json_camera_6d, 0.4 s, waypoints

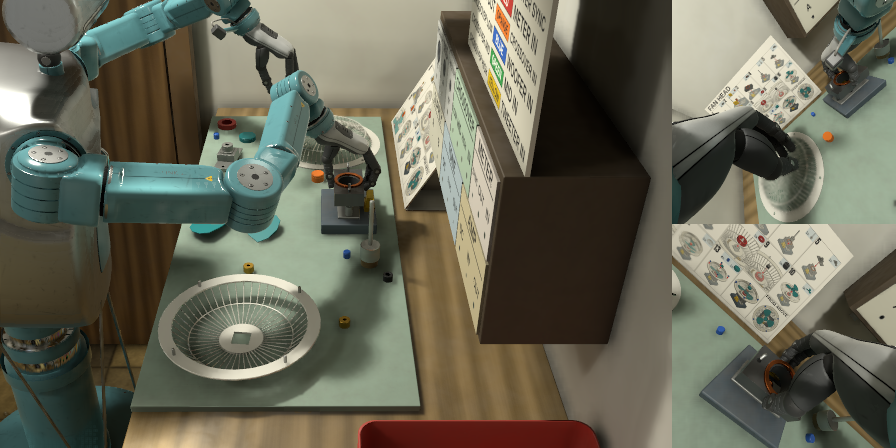R 24 -84 1559, -2 84 55, 100 0 3, 51, tips 15 15 124, 24 81 125, 5 81 125. L -126 -291 1668, -1 84 55, -100 -1 -1, 9, tips 15 -35 125, 23 -59 126, 7 -59 125. Base. Camera 1671, 1 -84 -54
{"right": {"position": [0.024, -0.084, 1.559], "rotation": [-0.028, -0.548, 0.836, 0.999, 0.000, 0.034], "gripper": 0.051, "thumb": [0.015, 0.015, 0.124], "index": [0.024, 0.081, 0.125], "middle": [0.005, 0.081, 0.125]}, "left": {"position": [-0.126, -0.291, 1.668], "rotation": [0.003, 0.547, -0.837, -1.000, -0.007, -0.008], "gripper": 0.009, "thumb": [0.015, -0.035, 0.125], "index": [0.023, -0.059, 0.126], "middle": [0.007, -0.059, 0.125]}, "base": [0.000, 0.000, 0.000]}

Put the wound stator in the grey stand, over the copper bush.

{"right": {"position": [0.025, -0.082, 1.560], "rotation": [-0.029, -0.551, 0.834, 0.999, -0.002, 0.033], "gripper": 0.036, "thumb": [0.020, 0.063, 0.105], "index": [0.022, 0.054, 0.119], "middle": [0.005, 0.054, 0.116]}, "left": {"position": [-0.126, -0.291, 1.668], "rotation": [0.003, 0.548, -0.837, -1.000, -0.006, -0.007], "gripper": 0.008, "thumb": [0.016, -0.035, 0.125], "index": [0.023, -0.059, 0.126], "middle": [0.007, -0.059, 0.125]}, "base": [0.000, 0.000, 0.000]}
